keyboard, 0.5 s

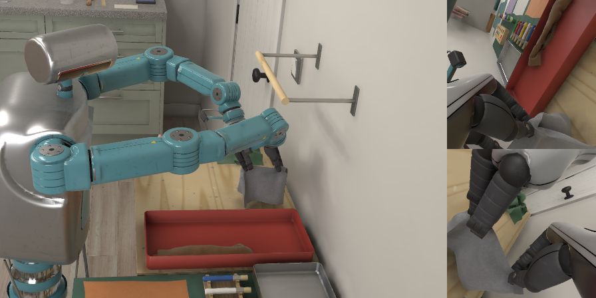R 225 882 1610, 37 93 5, -14 0 99, 0, tips 14 37 125, 17 51 126, 4 49 125. L 131 882 1596, 37 93 5, -14 0 99, 0, tips 12 -36 126, 17 -50 125, 3 -52 126. Base. Camera 1019, 3 46 89, 100 -8 0

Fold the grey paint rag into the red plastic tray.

R> s1
